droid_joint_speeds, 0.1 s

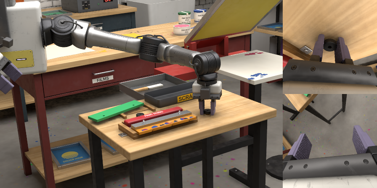R joints 77 20 -63 104 -93 75 2, 492 57 198, 5 63 -77, 98 -19 -9, 94. L joints 48 69 -38 58 -108 92 135, 470 707 15, 0 1 -100, 46 89 1, 27. Torso joints 265. Camera 1976 240 608, -94 15 -32, 17 98 -6

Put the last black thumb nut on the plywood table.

[0.00, 0.00, 0.00, 0.00, 0.00, 0.00, 0.00, 0.00, 0.00, 0.00, 0.00, 0.00, 0.00, 0.00, 0.00, 0.56, 0.000]
